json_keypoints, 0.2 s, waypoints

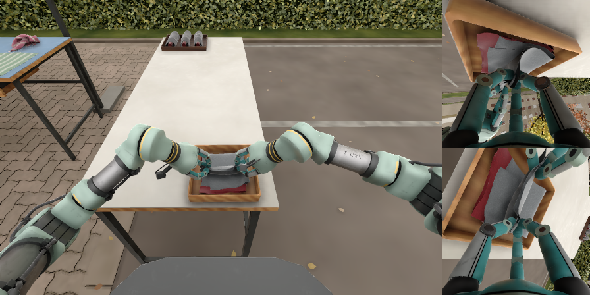R 545 -63 904, 37 51 -78, 90 0 43, 0, tips 0 -8 148, 6 6 148, -5 6 148. L 541 52 903, 36 -52 -78, 65 74 -20, 0, tips 0 5 148, 11 -6 147, -5 -4 148. Base. Head 0 45. Camera 108 0 1423, 70 0 -71, 0 -100 0
{"right": {"points": [501.0, -124.5, 997.2, 536.0, -62.9, 899.8, 554.3, -63.0, 908.4], "thumb": [0.0, -8.4, 148.3], "index": [5.6, 5.6, 148.1], "middle": [-4.9, 6.4, 147.8]}, "left": {"points": [498.3, 114.0, 996.1, 547.4, 59.5, 900.7, 534.5, 44.7, 904.6], "thumb": [0.0, 5.2, 147.6], "index": [10.5, -6.2, 146.5], "middle": [-5.3, -3.5, 148.5]}, "base": [0.0, 0.0, 0.000], "head": [0.002, 0.784]}

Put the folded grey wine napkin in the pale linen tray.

{"right": {"points": [497.2, -123.0, 993.3, 527.6, -62.2, 893.2, 555.0, -62.2, 906.1], "thumb": [0.0, 9.6, 138.5], "index": [-12.4, -7.6, 134.4], "middle": [13.2, -7.4, 133.8]}, "left": {"points": [494.0, 112.8, 992.3, 546.3, 62.8, 895.5, 528.0, 41.4, 900.9], "thumb": [0.0, -10.6, 138.3], "index": [-7.6, 4.3, 135.7], "middle": [15.9, 8.9, 133.5]}, "head": [0.003, 0.784]}
